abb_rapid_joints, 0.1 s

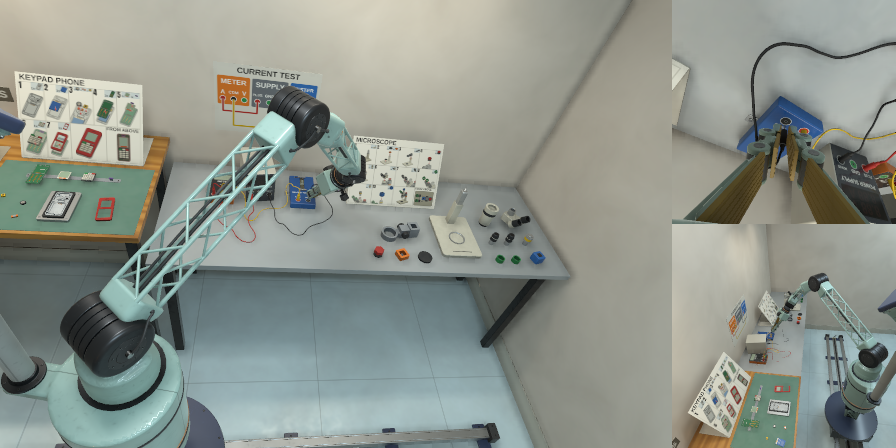R joints 33 55 84 54 44 -115, 935 -356 804, 44 39 -81, -66 75 0, 10. Torso joints 37. Base. Camera -419 -396 1940, 73 -5 -69, 10 -98 17
MoveAbsJ [32.8,54.8,84.0,53.8,44.5,-115.1], vmax, fine, tool0;
g_MoveTo 10.4;
Set_torso [36.8];
Set_base [0.0,0.0,0.0];

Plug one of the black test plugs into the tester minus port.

MoveAbsJ [32.8,55.0,84.7,55.0,43.8,-116.7], vmax, fine, tool0;
g_MoveTo 0.0;
